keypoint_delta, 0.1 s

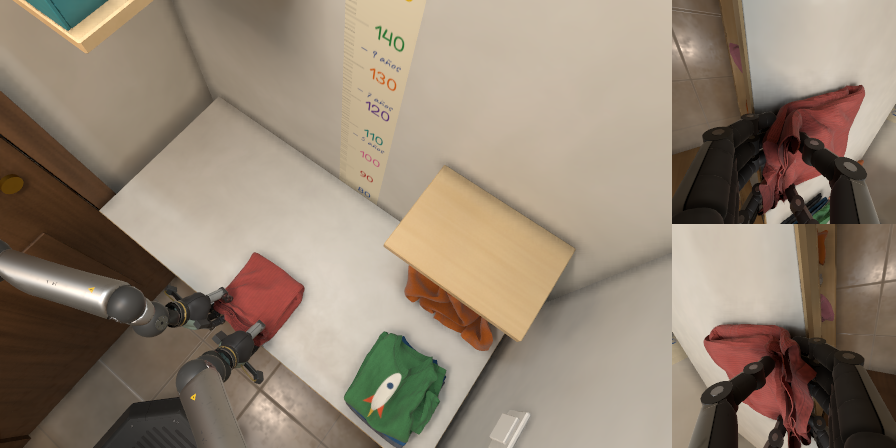R -199 1145 130, 27 85 45, -60 51 -61, 19, tips 0 -20 145, 23 17 147, 0 17 147, -23 17 146. L -288 1144 203, 46 84 29, 55 -52 66, 19, tips 0 19 145, 23 -18 146, 0 -17 147, -23 -17 147. Base. Camera 1176, 1 94 35, 100 -1 0

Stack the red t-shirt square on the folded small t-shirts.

R499501499498502498503497503t500502500i500499500m500499500r500499500 L499501499497502497503497503t500497500i500501500m500501500r500501500 B500500500
